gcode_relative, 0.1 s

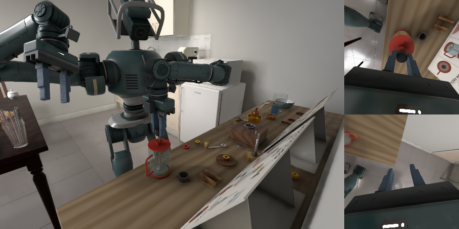R 366 -334 333, 44 -14 -89, 61 -68 41, 42. L 390 -64 180, -1 0 -100, 97 23 -1, 27. Base. Camera 864 -290 446, -80 47 -37, 51 86 0

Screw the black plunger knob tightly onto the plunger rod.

T2 G91 G1 X0.0 Y0.0 Z0.0 A0.0 B0.0 C0.0 S42.2
